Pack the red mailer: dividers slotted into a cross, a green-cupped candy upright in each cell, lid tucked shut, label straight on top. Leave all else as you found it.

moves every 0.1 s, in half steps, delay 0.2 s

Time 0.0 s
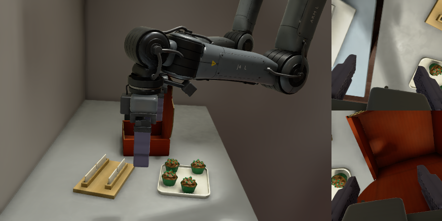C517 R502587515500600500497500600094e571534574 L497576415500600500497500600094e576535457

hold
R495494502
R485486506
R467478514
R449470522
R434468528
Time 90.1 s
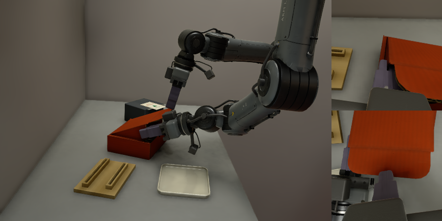C517 R512583516476597492508510599000e609537552 L491599502412537529531500595002e566536419

hold
hold
L500500500500500500520
hold
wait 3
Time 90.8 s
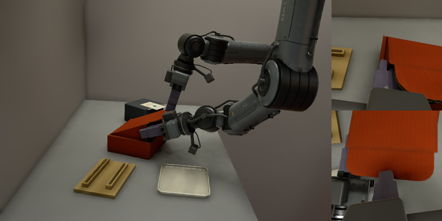C517 R512584516476597492509510599000e609537553 L491599502412537529531500595002e566536419

hold
hold
R500502500 L509498497
R500504500 L517494493
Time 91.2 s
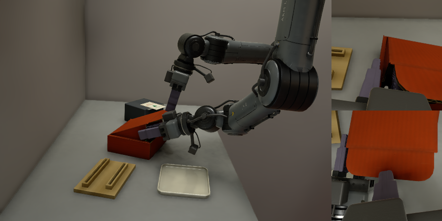C517 R512584516476597492509510599000e609537553 L491599502412537529531500595022e566536419

L530488489
R500502500 L539484482
R500502500500502498500 L532484467
L514486454500502498500e497484447
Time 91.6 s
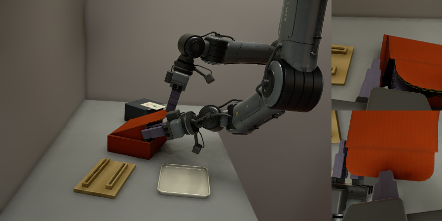C517 R512584516476597492509510599000e609537553 L496597500412538529531500595022e570535415

L488484451499508494500e475478431
R500504498 L464482460498514489500e458470424
R507516497503504496500 L447476477496520485500e439462425
R511528496503510494500 L440472494497526481500
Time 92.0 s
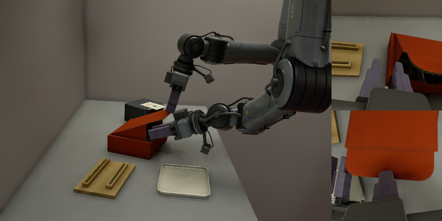C517 R512585516477597493510510599000e609537553 L497593491415541532535499594022e565530401

R509528497503510494500 L439472502495530479500
R507522497503508496500 L442472505496530477540
R504520499503506496500 L447476514496530477540
R504518499503506496500 L455484525496530477540
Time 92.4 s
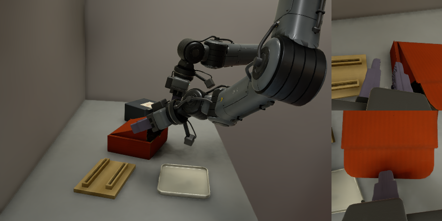C517 R514590515480598496516507598000e607537555 L484587489429553546552496585022e549519388

R504518499503506496500 L470498550496530477540
R504518499501506496500 L482512574496530477540
R504520499501506496500 L491518594496528475540
R504520499503506496500 L494522598496528475528
